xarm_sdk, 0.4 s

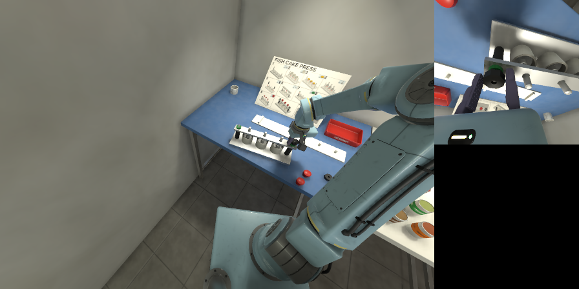R 474 -87 115, 2 0 -100, -16 99 -1, 41. Camera 14 194 638, 61 8 -79, 13 -99 0
arm.set_servo_cartesian([473.7, -87.0, 115.4, -179.7, 1.2, -170.5])
arm.set_gripper_position(481)

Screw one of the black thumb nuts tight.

arm.set_servo_cartesian([459.4, -96.6, 116.9, -180.0, 1.4, -120.8])
